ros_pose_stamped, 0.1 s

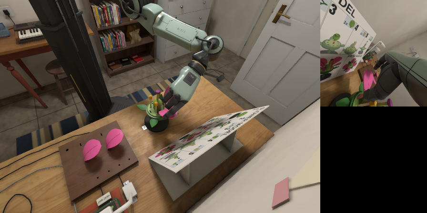R 574 -400 1025, -42 -14 -90, -20 -95 25, 54, tips 20 6 149, 19 105 150, 8 54 84, -13 50 75. Base. Camera 591 -754 1470, -10 62 -78, 98 21 4
pose: {position: {x: 0.5740, y: -0.4003, z: 1.0249}, orientation: {x: 0.965, y: -0.125, z: -0.206, w: 0.101}}
gripper: {position: 0.0540}
thumb: {thumb_x: 0.0195, thumb_y: 0.0064, thumb_z: 0.1487}
index: {index_x: 0.0195, index_y: 0.1053, index_z: 0.1499}
middle: {middle_x: 0.0082, middle_y: 0.0537, middle_z: 0.0841}
ring: {ring_x: -0.0133, ring_y: 0.0496, ring_z: 0.0753}
base: {forward: 0.0000, left: 0.0000, turn_left: 0.000}

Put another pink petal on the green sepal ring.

pose: {position: {x: 0.5622, y: -0.4068, z: 1.0440}, orientation: {x: 0.968, y: -0.094, z: -0.209, w: 0.099}}
gripper: {position: 0.0549}
thumb: {thumb_x: 0.0195, thumb_y: 0.0056, thumb_z: 0.1487}
index: {index_x: 0.0195, index_y: 0.1057, index_z: 0.1498}
middle: {middle_x: 0.0082, middle_y: 0.0531, middle_z: 0.0887}
ring: {ring_x: -0.0133, ring_y: 0.0488, ring_z: 0.0789}
